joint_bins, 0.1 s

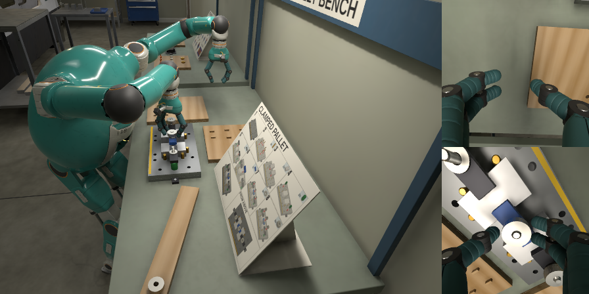R joints 119 48 -77 122 102 -84 -71, 352 -24 93, 0 1 -100, -99 15 0, 39, tips 0 -29 146, 12 28 147, -12 27 147. L joints 92 96 -48 113 -71 102 -109, 418 345 175, -1 0 -100, -90 -44 1, 36, tips 0 28 146, 12 -26 146, -12 -26 147. Torso joints 416. Base. Camera 769 -869 663, -21 80 -56, 96 28 3

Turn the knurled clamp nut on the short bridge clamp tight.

125 127 132 129 125 125 87 79 128 128 128 128 128 128 128 128 128 128 128 128 128 128 128 128 74 128 128 128 128 128 128 128 128 128 128 128 128 128
